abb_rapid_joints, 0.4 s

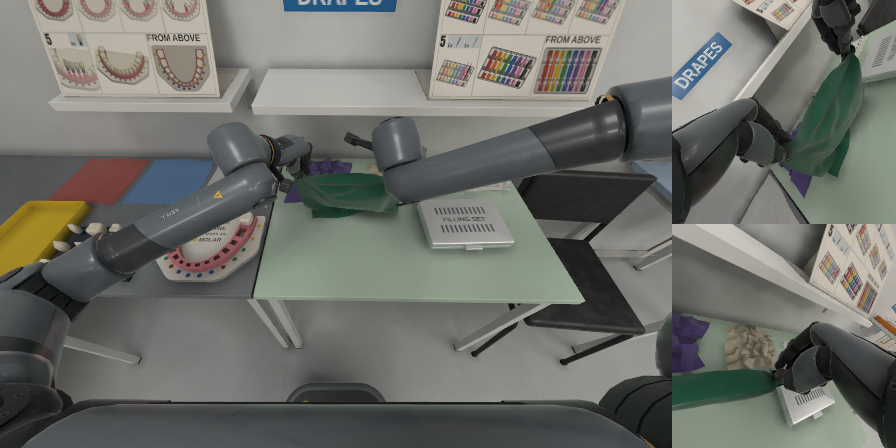R joints 105 61 -114 123 50 -77 133, 597 -147 1019, 20 -1 -98, 79 -60 17, 0, tips 17 42 122, 24 56 124, 6 54 123, -14 43 57. L joints 36 52 -42 123 31 -61 33, 596 84 1023, 30 -4 -95, -80 54 -27, 0, tips 14 -39 124, 24 -52 125, 6 -53 126, -14 -43 56. Torso joints 673. Base. Head 0 52. Camera 125 0 1421, 61 0 -79, 0 -100 0
T_ROB_R: MoveAbsJ [104.8,61.2,-113.9,122.7,50.1,-76.9,132.7], vmax, fine, tool0;
T_ROB_R: g_MoveTo 0.0;
T_ROB_R: Set_thumb [17.2,42.4,121.6];
T_ROB_R: Set_index [24.3,55.5,123.7];
T_ROB_R: Set_middle [5.6,54.2,122.9];
T_ROB_R: Set_ring [-13.6,42.9,56.9];
T_ROB_L: MoveAbsJ [36.3,52.2,-42.0,122.7,31.1,-60.6,33.5], vmax, fine, tool0;
T_ROB_L: g_MoveTo 0.0;
T_ROB_L: Set_thumb [14.2,-38.8,124.4];
T_ROB_L: Set_index [23.9,-51.6,125.3];
T_ROB_L: Set_middle [5.6,-53.2,125.6];
T_ROB_L: Set_ring [-13.6,-43.3,56.0];
Set_torso [673.0];
Set_base [0.0,0.0,0.0];
Set_head [0.1,52.1];

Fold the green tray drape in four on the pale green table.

T_ROB_R: MoveAbsJ [103.8,64.8,-116.8,131.8,46.3,-78.7,136.7], vmax, fine, tool0;
T_ROB_R: Set_thumb [18.5,51.6,118.2];
T_ROB_R: Set_index [23.3,49.9,121.6];
T_ROB_R: Set_middle [5.6,50.5,120.9];
T_ROB_R: Set_ring [-13.3,42.2,57.2];
T_ROB_L: MoveAbsJ [29.2,53.6,-44.3,130.8,22.0,-62.5,39.7], vmax, fine, tool0;
T_ROB_L: Set_thumb [19.2,-59.0,116.8];
T_ROB_L: Set_index [22.9,-40.1,121.3];
T_ROB_L: Set_middle [5.6,-43.4,120.6];
T_ROB_L: Set_ring [-13.4,-43.4,56.0];
